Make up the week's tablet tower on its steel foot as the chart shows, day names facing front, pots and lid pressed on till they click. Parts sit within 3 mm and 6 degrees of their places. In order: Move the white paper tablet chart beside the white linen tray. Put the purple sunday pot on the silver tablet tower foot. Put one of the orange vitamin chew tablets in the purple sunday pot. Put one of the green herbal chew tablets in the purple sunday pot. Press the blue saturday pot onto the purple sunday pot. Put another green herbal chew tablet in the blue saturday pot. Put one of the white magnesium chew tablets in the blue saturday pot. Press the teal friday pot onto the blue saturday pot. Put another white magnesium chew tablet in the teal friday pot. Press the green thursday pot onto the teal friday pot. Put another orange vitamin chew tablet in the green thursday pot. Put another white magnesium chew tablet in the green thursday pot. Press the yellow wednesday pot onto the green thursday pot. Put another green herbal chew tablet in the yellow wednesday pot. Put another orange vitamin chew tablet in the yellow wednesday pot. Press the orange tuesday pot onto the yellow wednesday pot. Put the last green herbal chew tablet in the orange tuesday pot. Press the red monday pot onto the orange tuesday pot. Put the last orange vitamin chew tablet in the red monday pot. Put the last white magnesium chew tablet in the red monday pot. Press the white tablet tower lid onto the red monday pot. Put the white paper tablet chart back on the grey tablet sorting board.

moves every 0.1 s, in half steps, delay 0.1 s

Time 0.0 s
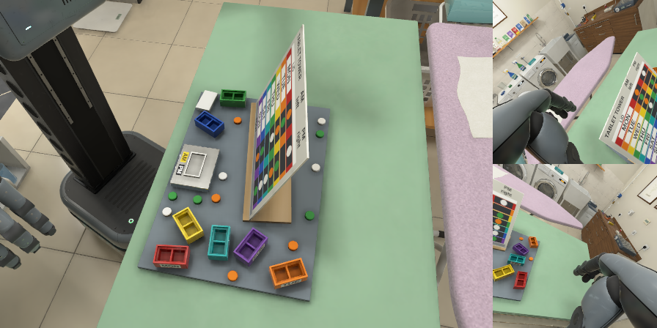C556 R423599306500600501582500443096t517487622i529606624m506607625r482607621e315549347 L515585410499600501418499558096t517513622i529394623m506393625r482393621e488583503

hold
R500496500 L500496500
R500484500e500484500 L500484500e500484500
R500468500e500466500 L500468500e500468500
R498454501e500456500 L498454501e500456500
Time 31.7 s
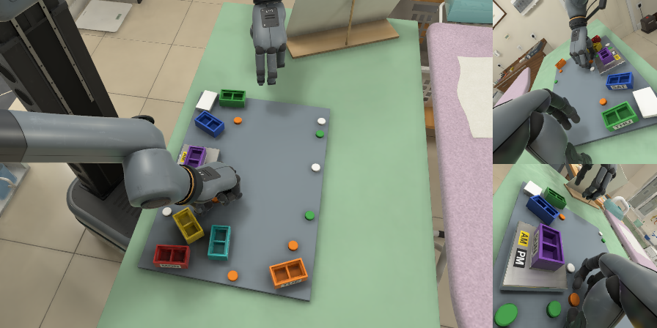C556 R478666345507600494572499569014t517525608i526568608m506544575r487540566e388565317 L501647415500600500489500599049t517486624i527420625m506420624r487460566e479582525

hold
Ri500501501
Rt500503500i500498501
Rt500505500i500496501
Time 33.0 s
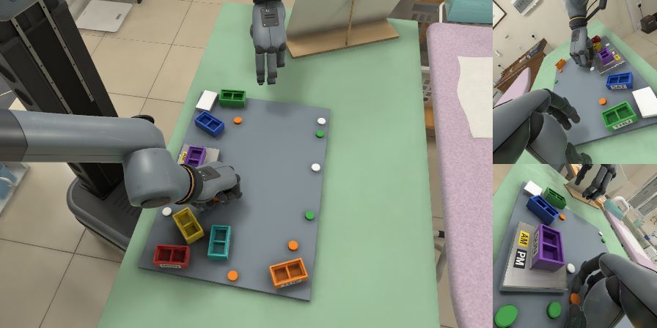C556 R478666345507600494573499569006t517530607i525560608m506544574r487540566e388565317 L501647416500600500489500599049t517486624i527420625m506420624r487460566e479582525

R499496498499500503500m500500497r500500497
R500488500500500504500t500502500i500498500m500500497r500500497
R501476502503500505500i500498500m500500497
R498466504503500505500r500501498e499476498
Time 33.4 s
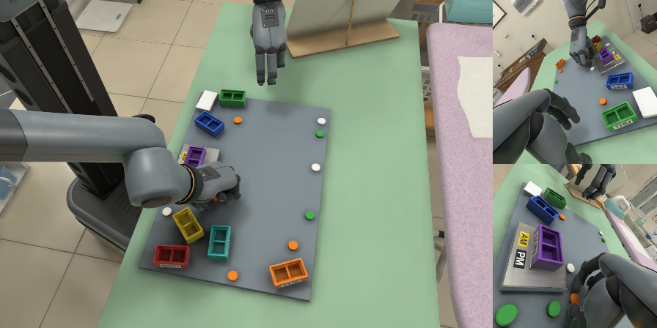C556 R478665345505600494573501569005t517530607i525560608m506544570r487540562e388564317 L501647415500600500489500599049t517486624i527420625m506420624r487460566e479582525

R494448510501500506500r500501499
R492430521r500501500
R480426542500500504500i500498499
R471436561502500503500
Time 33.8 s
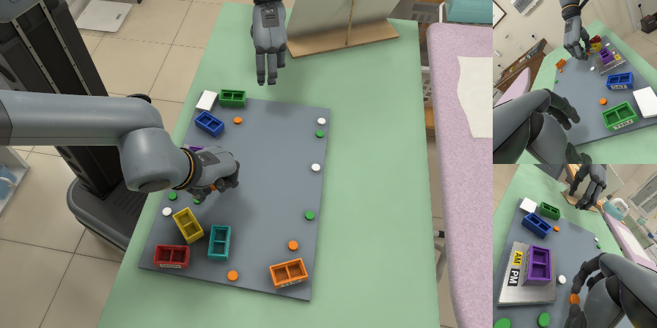C556 R476655347502600495573502569005t517530607i525560609m506544568r487541560e386557316 L501647415500600500489500599049t517486624i527420625m506420624r487460566e479582525

R469470569502500503500
R471506566
R480530544
R490536522e509516499
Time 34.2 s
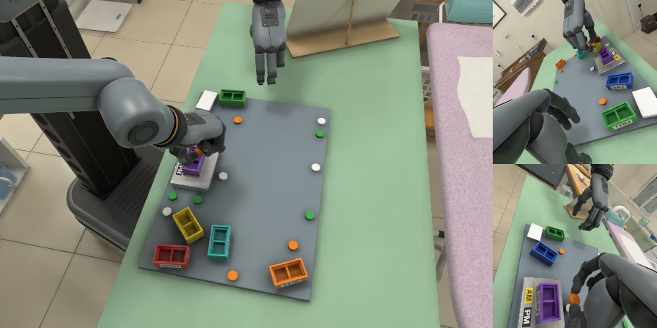C556 R470647361500600496572503569005t517530607i525560609m506544568r487541561e384551316 L501646416500600500489500599049t517486624i527420625m506420624r487460566e479582525

R496524509e510510501
hold
hold
hold
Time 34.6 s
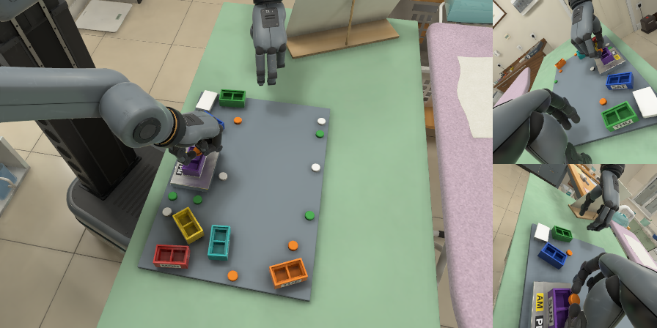C556 R469652364499600496572503569005t517530607i525560609m506544568r487541561e385554316 L501647415500600500489500599049t517486624i527420625m506420624r487460566e479582525

R500500500
hold
R497502502
R492506507
R491508508
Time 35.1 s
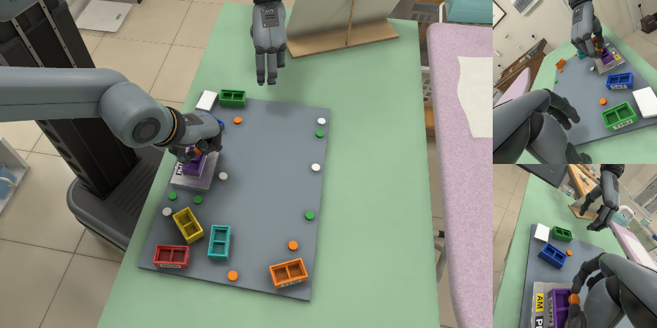C556 R468652364499600496572503569005t517530607i525560609m506544568r487541561e385554316 L501647415500600500489500599049t517486624i527420625m506420624r487460566e479582525

R492512507
R496512505
R498510501
hold
